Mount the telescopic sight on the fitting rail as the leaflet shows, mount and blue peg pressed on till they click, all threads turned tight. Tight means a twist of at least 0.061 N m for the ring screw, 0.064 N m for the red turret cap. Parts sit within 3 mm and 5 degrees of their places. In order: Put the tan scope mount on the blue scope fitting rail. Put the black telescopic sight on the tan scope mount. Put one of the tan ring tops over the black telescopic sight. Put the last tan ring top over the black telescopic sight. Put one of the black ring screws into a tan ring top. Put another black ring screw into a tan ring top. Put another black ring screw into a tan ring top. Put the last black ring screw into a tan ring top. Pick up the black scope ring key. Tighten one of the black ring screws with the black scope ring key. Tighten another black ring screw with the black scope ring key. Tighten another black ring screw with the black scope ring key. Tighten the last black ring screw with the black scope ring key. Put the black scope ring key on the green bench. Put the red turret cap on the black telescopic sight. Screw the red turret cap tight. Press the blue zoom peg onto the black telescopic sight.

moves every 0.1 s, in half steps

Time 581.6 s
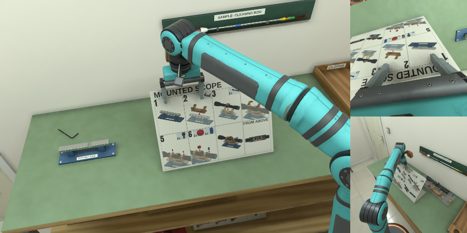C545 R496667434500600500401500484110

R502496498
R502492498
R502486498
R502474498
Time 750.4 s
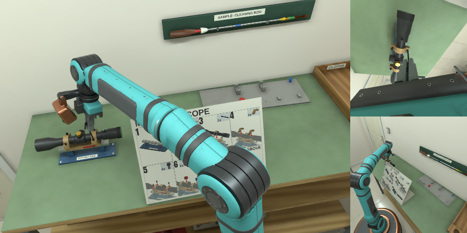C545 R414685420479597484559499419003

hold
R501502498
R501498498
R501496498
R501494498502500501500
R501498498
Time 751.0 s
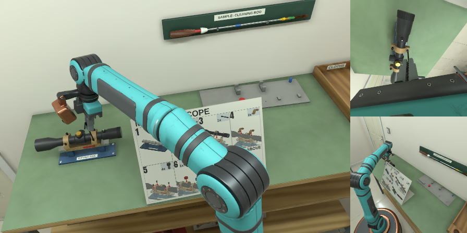C545 R413685420480597484559499419003

R503502500
R503504500
R503504500
hold
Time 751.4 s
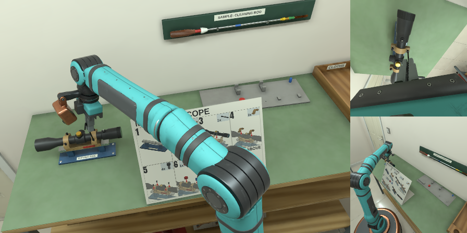C545 R413685420479596484559499419003

hold
R501500498500500500540
R501500498500500500540
R501500498500500500533
hold
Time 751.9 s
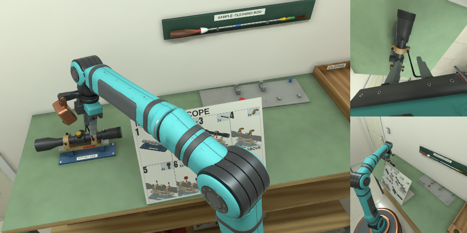C545 R413686420479596484559499419045

R504496498
hold
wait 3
R502494497500488500500
R502492497501476498500
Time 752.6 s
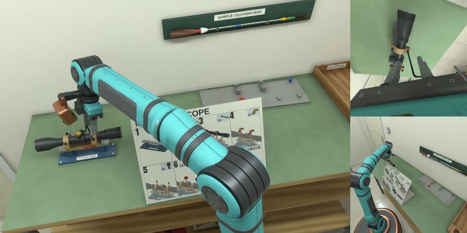C545 R414686420479596484560499420045

R504490495504450498500
R505488494508428493500
R505484491518406489500
R503482492528394486500
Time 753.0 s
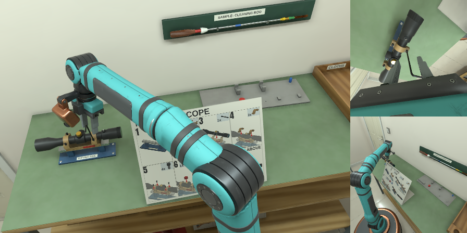C545 R414684420488598482583500444045

R502480492539390486500
R498480492544394490500
R498480494540412494500
R497484494530434498500
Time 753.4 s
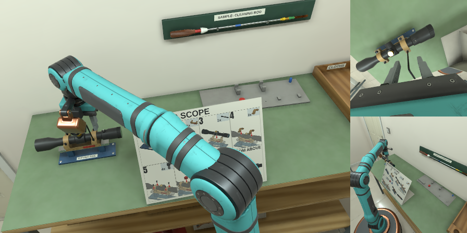C545 R413682419499600500600501498045

R500490498518460500500
hold
hold
R502496498502498500500
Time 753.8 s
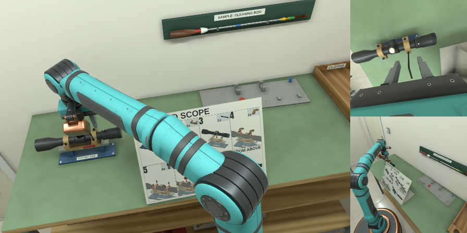C545 R413681419499600508599500516045

hold
hold
hold
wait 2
R503502496502500500495
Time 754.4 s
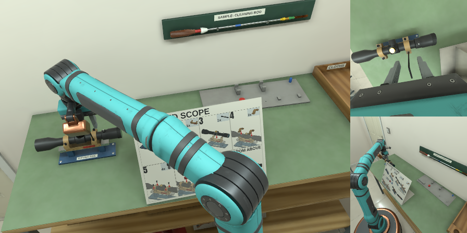C545 R413681419499600508599500516045

R503506496
R503508496502500502500
R503508496502500502495
R502506498
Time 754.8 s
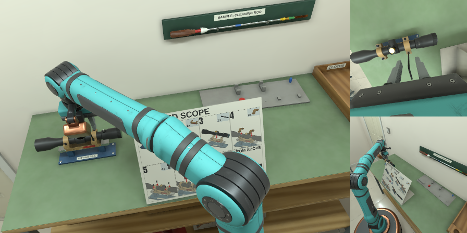C545 R413682418498600509599500516035

R502502498502500500495
R502500498
R502498498500500500495
hold
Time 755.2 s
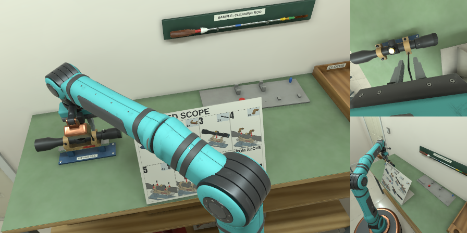C545 R413683418498599510599500516025

R502496498500500500495
hold
R502498498500500500495
hold
